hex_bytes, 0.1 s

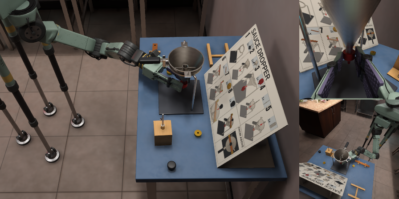R 93 898 772, 81 12 -57, -57 -2 -82, 27. Base. Camera 1859, -2 79 61, 100 3 0

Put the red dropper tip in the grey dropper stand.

80180A7FF94F8067CED60800800800
